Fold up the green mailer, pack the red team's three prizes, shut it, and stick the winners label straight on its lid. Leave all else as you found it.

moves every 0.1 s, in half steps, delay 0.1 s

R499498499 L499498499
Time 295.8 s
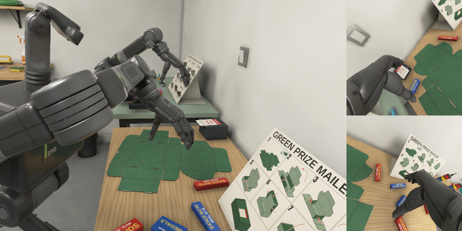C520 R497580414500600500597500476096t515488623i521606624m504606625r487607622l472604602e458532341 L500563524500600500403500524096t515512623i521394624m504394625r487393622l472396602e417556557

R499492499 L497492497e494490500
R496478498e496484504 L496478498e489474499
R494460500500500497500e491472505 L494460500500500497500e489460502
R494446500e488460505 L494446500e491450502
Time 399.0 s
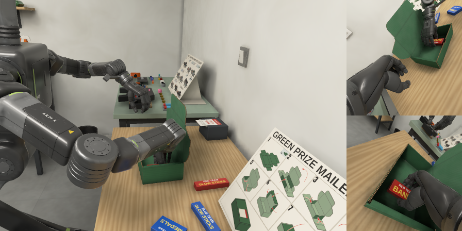C520 R488631456500600500475500597038t515520624i521574625m504574625r488573622l473571609e453574371 L461596520513599495409514539021t515471624i521435625m504435625r488435621l472433609e375563585

Rt500498500i500502500m500503500r500503500l500503500
Rt500494500i500505500m500505500r500506500l500507500
Ri500505500l500509500
Ri500503500r500504500
hold
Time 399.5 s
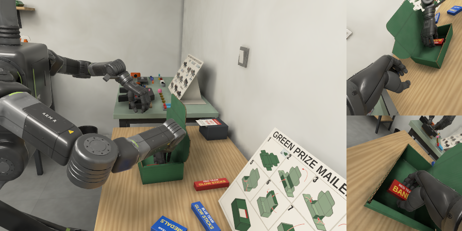C520 R488631456500600500475500597048t515515624i521579625m504578625r488579622l473579609e453574371 L461596520513599495409514539021t515471624i521435625m504435625r488435621l472433609e375563585

hold
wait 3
R499490499
R499460499
R499424499
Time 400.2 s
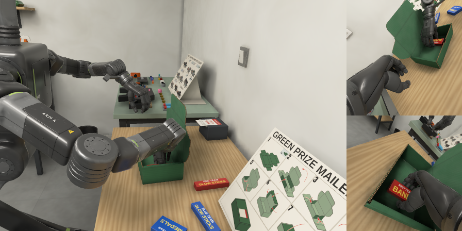C520 R489628456500600500475500597049t515514624i521579625m504579625r488580622l473581609e454573371 L461596520513599495409514539021t515471624i521435625m504435625r488435621l472433609e375563585

R497394494501506501500
R495384486503514500500e505448466
R489398461504534499500
R482424441507554499500
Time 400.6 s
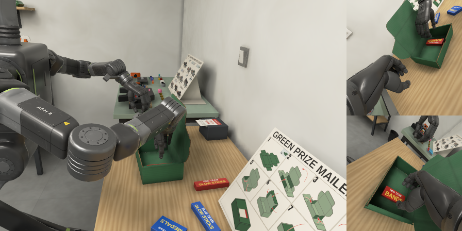C520 R488607453501600501486499599049t515514624i521579625m504579625r488580622l473581609e454563363 L461596520513599494409514539021t515471624i521435625m504435625r488435621l472433609e375563585

R480452430510566499500
R478468428511568498500
R478476428510568499500
R479478432510568499500
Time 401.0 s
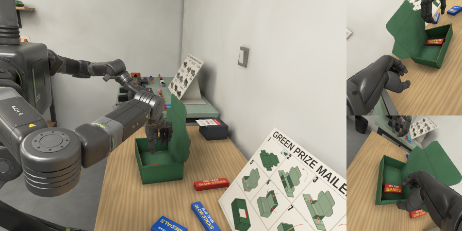C520 R484599438504600508533491594049t515514624i521579625m504579625r488580622l473581609e440559342 L461596520513599495409514539021t515471624i521435625m504435625r488435621l472433609e375563585

R481478434509566498500
R482482438509562498500
R488488460506540500500
R495494486
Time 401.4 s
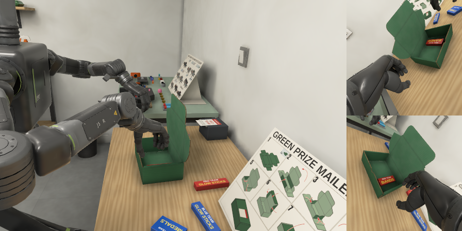C520 R481595427510599511567485573049t515514624i521579625m504579625r488580622l473581609e429555331 L461596520513599495409514539021t515471624i521435625m504435625r488435621l472433609e375563585

hold
hold
hold
hold
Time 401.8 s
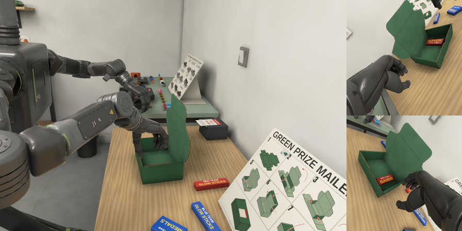C520 R481595427509599511568486572049t515514624i521579625m504579625r488580622l473581609e429555331 L461596520513599495409514539021t515471624i521435625m504435625r488435621l472433609e375563585

R499500501
hold
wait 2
B502496502
B508486508
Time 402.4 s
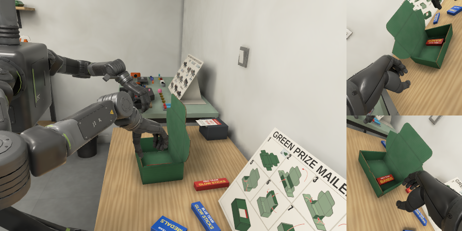C520 R481595427509599510568486572049t515514624i521579625m504579625r488580622l473581609e429555331 L461596520513599494409514539021t515471624i521435625m504435625r488435621l472433609e375563584

B516472516
B523460523
B527453527
B528451528
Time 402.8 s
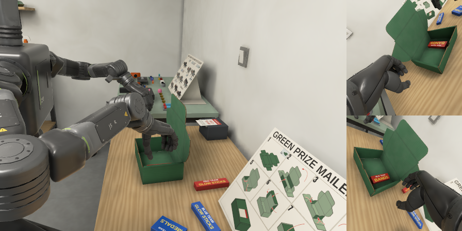C520 R493596421509599511563486576049t515514624i521579625m504579625r488580622l473581609e447555323 L468596512514599495407515534021t515471624i521435625m504435625r488435621l472433609e380564572

B526455525
B520466520
B512480512
hold
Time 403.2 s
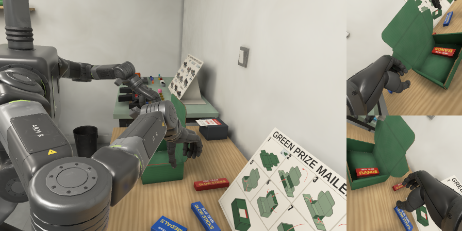C520 R508596415507599512559486580049t515514624i521579625m504579625r488580622l473581609e467555316 L477596505513599497405514528021t515471624i521435625m504435625r488435621l472433609e383563560

hold
hold
hold
hold
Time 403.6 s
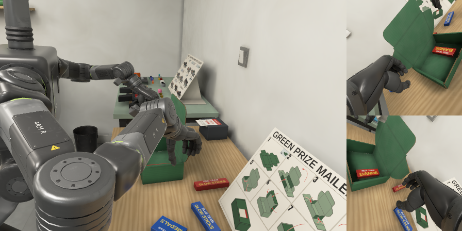C520 R506595417508599511559486580049t515514624i521579625m504579625r488580622l473581609e466555316 L475596507514599496405515528021t515471624i521435625m504435625r488435621l472433609e383563561

hold
hold
hold
R499498501
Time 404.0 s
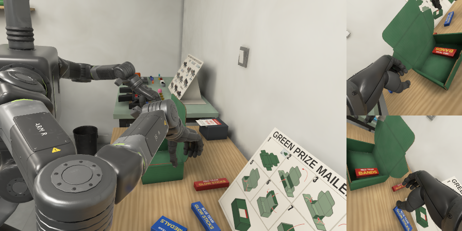C520 R507596416508599512559486580049t515514624i521579625m504579625r488580622l473581609e467555315 L476596506514599496405514528021t515471624i521435625m504435625r488435621l472433609e383563560

hold
R499498496500498500500t500498500i500502500m500502500r500502500l500502500
R497502455499488501500t500493500i500507500m500508500r500507500l500508500
R492504408496474501500t500490500i500510500m500511500r500510500
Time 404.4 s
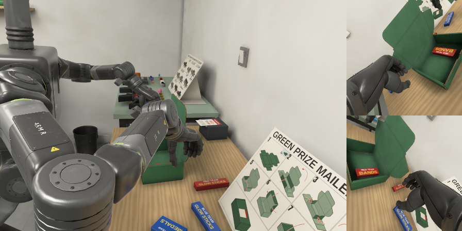C520 R506596413507599511556487582054t515512624i521581625m504581625r488582622l473585610e464554313 L476596506514599496405514528021t515471624i521435625m504435625r488435621l472433609e383563560

R491506379494466500500
R489504375494466500500l500503499
R492506375496466501500
R492506378496464501500i500501500r500501500
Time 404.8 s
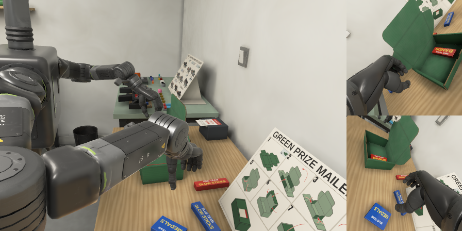C520 R504597387504600509536490593070t515504624i521589625m504590625r488590622l473591609e447543301 L476596506514599496405514528021t515471624i521435625m504435625r488435621l472433609e383563560

R492506381496462501500
R491506379494462500500
R491506379494464500500
R491506376493464501500
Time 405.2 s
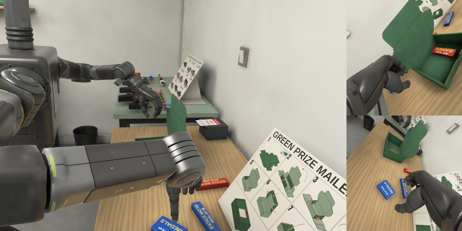C520 R503599365503600507514493599071t515504624i521590625m504590625r487590622l473591609e439538298 L476596506514599496405514528021t515471624i521435625m504435625r488435621l472433609e383563560

R491506379494464503500
R490506382494464503500
R492508381493464501500
R492512381493464501500
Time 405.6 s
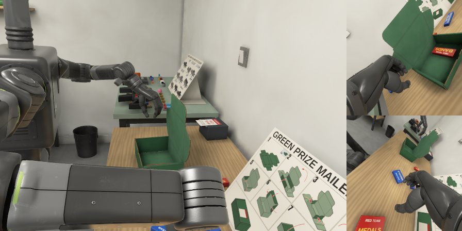C520 R501600337501600504486497599071t515504624i521590625m504590625r487590622l473591609e435535297 L476596506514599496405514528021t515471624i521435625m504435625r488435621l472433609e383563560

R490534390493466501500
R492556410493472501500
R497572446496482501500
R500576479
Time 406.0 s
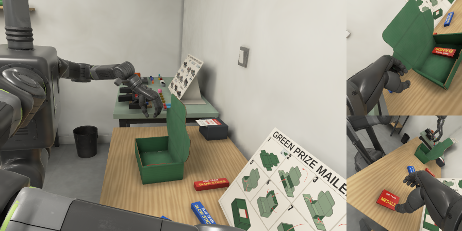C520 R499610318500600501468499595071t515504624i521590625m504590625r487590622l473591609e439538298 L476596506514599496405514528021t515471624i521435625m504435625r488435621l472433609e383563560

R500552500
R498520504497500500500
R500500503
hold
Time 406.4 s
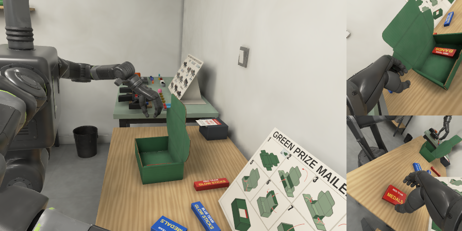C520 R499617317500600500467500594071t515504624i521590625m504590625r487590622l473591609e441540299 L476596506514599496405514528021t515471624i521435625m504435625r488435621l472433609e383563560

R500502503
R499530501
R499564501
R499574501
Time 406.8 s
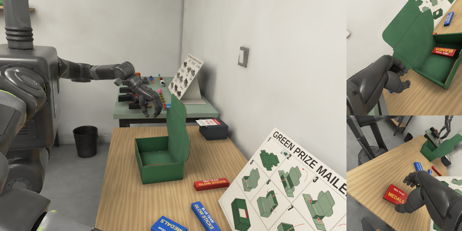C520 R499624317500600500467500594071t515504624i521590625m504590625r487590622l473591609e443542300 L476596506514599496405514528021t515471624i521435625m504435625r488435621l472433609e383563560

R500560503
R499532501
R499510501
hold
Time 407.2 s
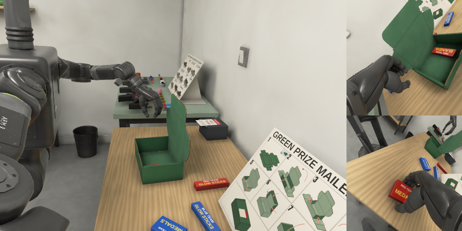C520 R499632317500600500467500594071t515504624i521590625m504590625r487590622l473591609e445546301 L476596506514599496405514528021t515471624i521435625m504435625r488435621l472433609e383563560

hold
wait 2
R503496503
hold
hold
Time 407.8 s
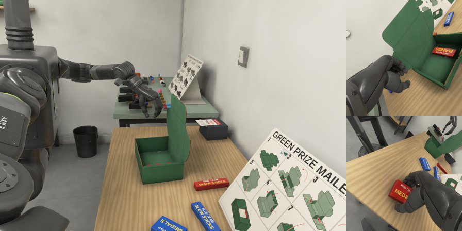C520 R499632318500600500467500594071t515504624i521590625m504590625r487590622l473591609e445546301 L476596506514599496405514528021t515471624i521435625m504435625r488435621l472433609e383563560

hold
Rt500505500i500494500m500495500r500495500l500495501
Rt500511500i500489500m500489500r500489500l500489501
Rt500512500i500487500m500488500r500488500l500489500
Rt500511500i500489500m500488500r500489500
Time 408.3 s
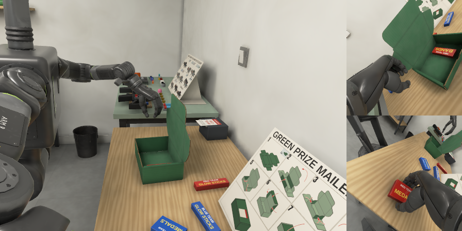C520 R499632318500600500467500594057t515511624i521582625m504583625r487583622l473582611e445546301 L476596506514599496405514528021t515471624i521435625m504435625r488435621l472433609e383563560

Rt500502500i500499500m500501500r500496500l499499499
Rt501510499i500498500m500502500r500499500
Rt501518497i500495499m500501499r500499500
Ri500493499m500498499
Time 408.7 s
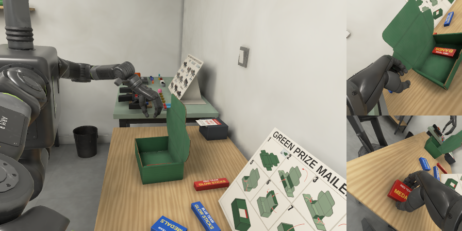C520 R499632318500600500467500594052t516514624i521580625m504581625r487580622l472579609e445546301 L476596506514599496405514528021t515471624i521435625m504435625r488435621l472433609e383563560

R499482501t500518497i500489498m500494499l500498500
R500450503i500487499l500497500
R500412506
R498384510i500488499
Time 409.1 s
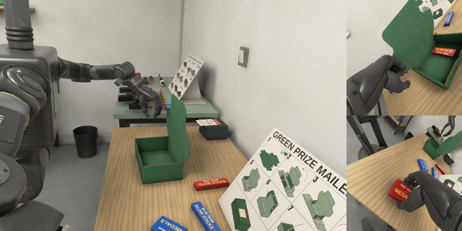C520 R499623318500600500467500594050t516515624i521580625m504580625r487580622l472576609e442542299 L476596506514599496405514528021t515471624i521435625m504435625r488435621l472433609e383563560

R495384534t499517498
R493410573500502500500e472480490
R489446607e485496495
R489474628501502501500
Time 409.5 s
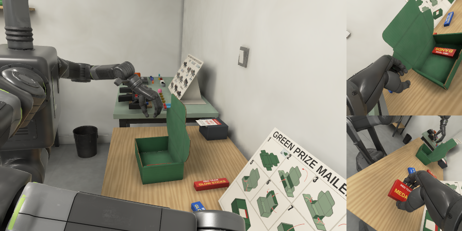C520 R498605331501600500468501595050t515514624i521579626m504580625r487580622l472576609e437537298 L476596506514599496405514528021t515471624i521435625m504435625r488435621l472433609e383563560

R486492634
R486498637501502501500
R487500638
R487498635500504500500
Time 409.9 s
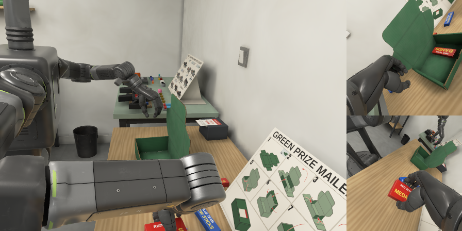C520 R495604358500600499469500595050t515514624i521579626m504580625r487580622l472576609e442540299 L476596506514599496405514528021t515471624i521435625m504435625r488435621l472433609e383563560

R487498635
R486498637
R487498635
R487498635503502500500e577540552
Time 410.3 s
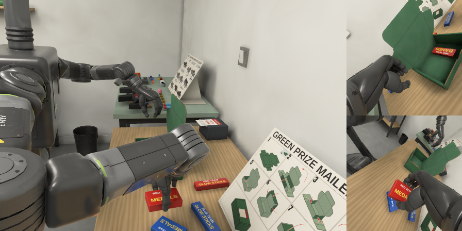C520 R493604383500600499470501595050t515514624i521579626m504580625r487580622l472576609e451546303 L476596506514599496405514528021t515471624i521435625m504435625r488435621l472433609e383563560

R487498635e580536562
R486498634500504500500
R485498635
R485498635
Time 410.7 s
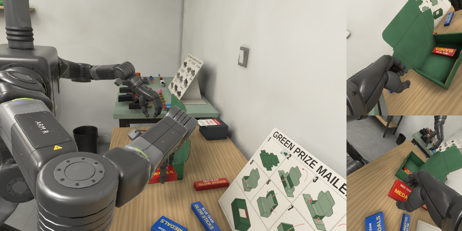C520 R490604414500600499472501596050t515514624i521579626m504580625r487580622l472576609e471556321 L476596506514599496405514528021t515471624i521435625m504435625r488435621l472433609e383563560

R488498632501502499500
R486498634e567520610
R486498634501502499500e559514616
R486496631501502499500e549510620
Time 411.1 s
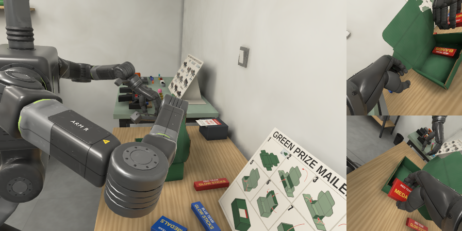C520 R487604438500600499472501596050t515514624i521579626m504580625r487580622l472576609e483561337 L476596506514599496405514528021t515471624i521435625m504435625r488435621l472433609e383563560

R485498632e539512624
R486500631501502499500e528508626
R490512614e514510611
R492532583503502500500
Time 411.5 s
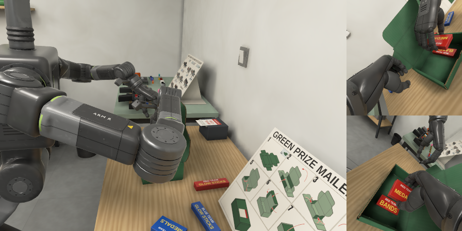C520 R484605469500600499473501596050t515514624i521579626m504580625r487580622l472576609e492563369 L476596507514599496405514528021t515471624i521435625m504435625r488435621l472433609e383563560

R495542545
R498526513
R500506500
hold
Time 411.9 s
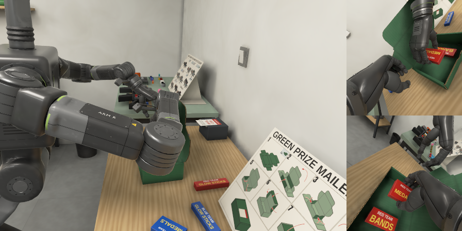C520 R484611475500600500474500597050t515514624i521579626m504580625r487580622l472576609e491567375 L476596506514599496405514528021t515471624i521435625m504435625r488435621l472433609e383563560

hold
hold
hold
R499498493
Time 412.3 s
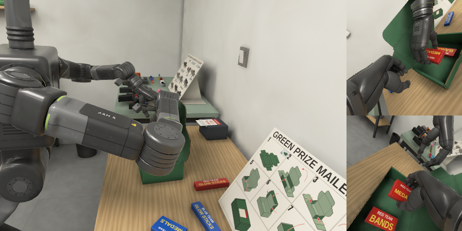C520 R484611475500600500474500597050t515514624i521579626m504580625r487580622l472576609e491567375 L476596507514599496405514528021t515471624i521435625m504435625r488435621l472433609e383563560

Rt501518498i499490499r501497499
hold
hold
R499530499
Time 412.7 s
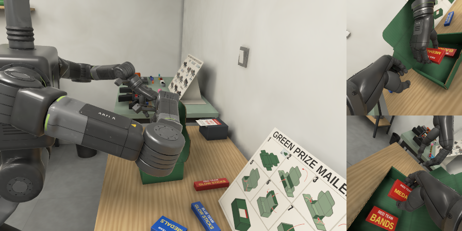C520 R484611475500600500474500597050t515514625i521579626m504580625r488579622l472576609e491567374 L476596506514599496405514528021t515471624i521435625m504435625r488435621l472433609e383563560

R499562499
R497580497
R499572499
R499560499
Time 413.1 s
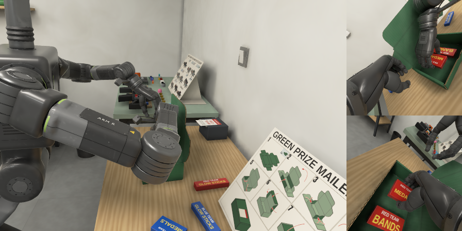C520 R483625475500600500474500597050t515514625i521579626m504580625r488579621l472576609e488574374 L476596506514599496405514528021t515471624i521435625m504435625r488435621l472433609e383563560

R499542499
R499520499
hold
hold
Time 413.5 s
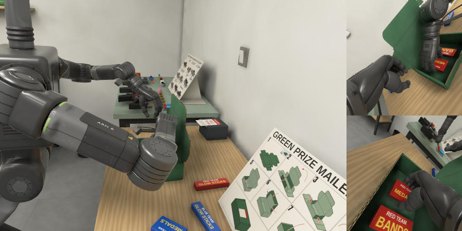C520 R483631475500600500474500597052t515513625i521580626m504580625r488580622l472576609e487577375 L476596506514599496405514528021t515471624i521435625m504435625r488435621l472433609e383563560

Rt500514498i500492499m500497500r500498500
Rt500505500i500497500m500499500r500499500
Rt500499500i500501500m500501500r500501500l500501500
Rt500499500i500501500m500501500r500501500l500502500
Rt500499500i500502500m500502500r500502500l500503500
Rt500498500i500502500m500503500r500503500l500503500
Rt500494500i500506500m500506500r500506500l500507500
Rt500493500r500506500l500511500
Rt500496500
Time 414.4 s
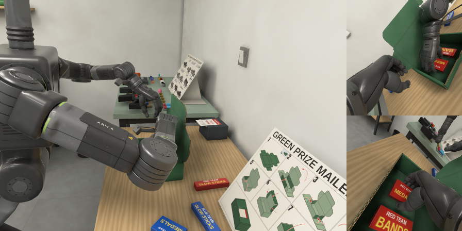C520 R483631475500600500474500597061t515508625i521585626m504585625r488585622l472583609e487577375 L476596506514599496405514528021t515471624i521435625m504435625r488435621l472433609e383563560

hold
hold
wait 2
R500496497
R500490497
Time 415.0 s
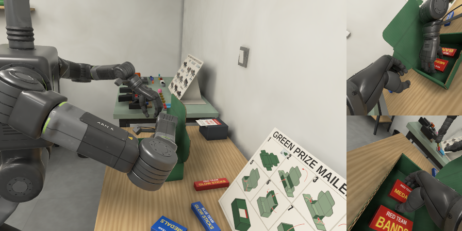C520 R483631475500600500474500597066t515506625i521587626m504587625r488587622l472589609e487577375 L476596506514599496405514528021t515471624i521435625m504435625r488435621l472433609e383563560

R499458499e513474499
R499422499
R500390492
R504386478
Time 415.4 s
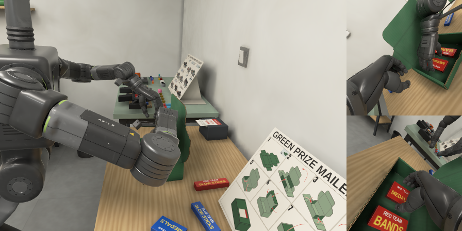C520 R484623475500600501474499597066t515506625i521587626m504587625r488587622l472589609e489572374 L476596506514599496405514528021t515471624i521435625m504435625r488435621l472433609e383563560

R511406441
R518440403
R523470377
R525488370499500501500e475482383
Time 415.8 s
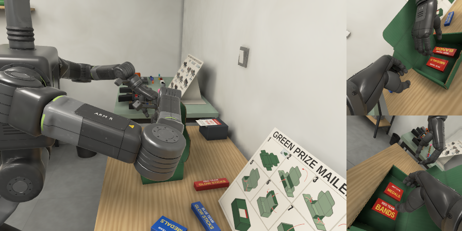C520 R486605464500600501474500597066t515506625i521587626m504587625r488587622l472589609e491564364 L476596507514599496405514528021t515471624i521435625m504435625r488435621l472433609e383563560

R526494371e466480385
R528494370e456480386
R525494370e447482391
R529496371e443478401
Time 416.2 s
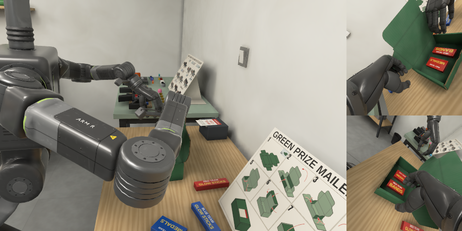C520 R492603434500600500474500597066t515506625i521587626m504587625r488587622l472589609e481559334 L476596506514599496405514528021t515471624i521435625m504435625r488435621l472433609e383563560

R546494381
R563496400
R592498444
R615498490
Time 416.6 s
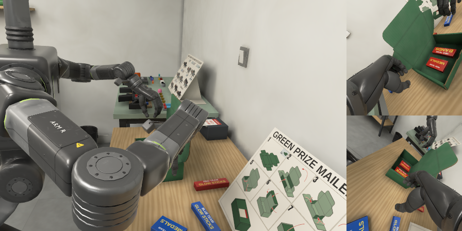C520 R503602412500600500474500597066t515506625i521587626m504587625r488587622l472589609e474557324 L476596506514599496405514528021t515471624i521435625m504435625r488435621l472433609e383563560

R626498523
R626498538e560502594
R610498559e558496606
R588500580
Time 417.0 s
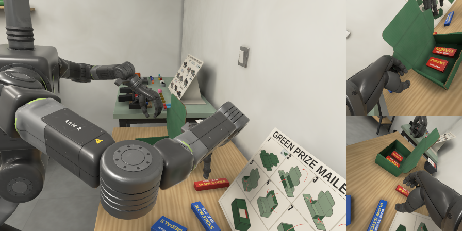C520 R528602416499600500474499597066t515506625i521587626m504587625r488587622l472589609e486558342 L476596506514599496405514528021t515471624i521435625m504435625r488435621l472433609e383563560

R542522594
R505546592
R488570562
R492574524
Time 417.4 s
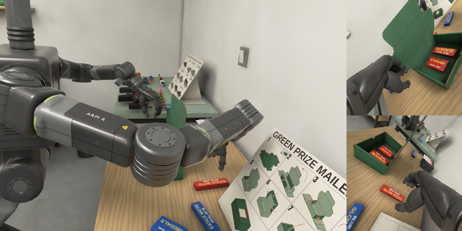C520 R536608434499600500474500597066t515506625i521587626m504587625r488587622l472589609e490562358 L476596506514599496405514528021t515471624i521435625m504435625r488435621l472433609e383563560

R496552501
hold
hold
hold
